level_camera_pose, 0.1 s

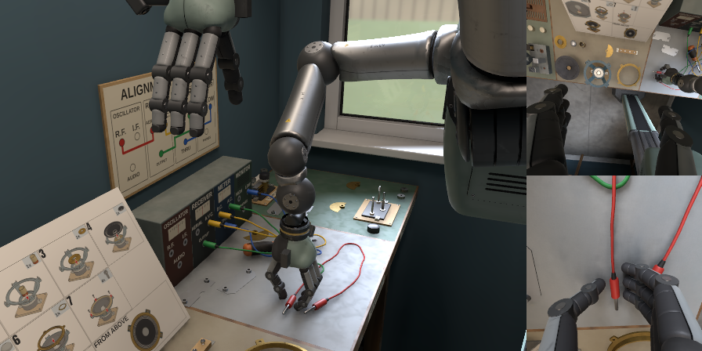R 63 604 842, 0 100 0, 92 0 -40, 25, tips 0 -22 145, 23 19 147, 0 20 147, -23 19 146. L -64 128 555, 0 100 0, 36 0 93, 126, tips 0 76 145, 23 -74 147, 0 -74 147, -23 -74 147. Base. Camera 622, 0 37 93, 100 0 0
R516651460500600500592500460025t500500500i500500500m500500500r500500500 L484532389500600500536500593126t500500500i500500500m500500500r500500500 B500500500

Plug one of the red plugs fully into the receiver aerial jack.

R516652460500600500592500460006t500504500i500495500m500495500r500495500
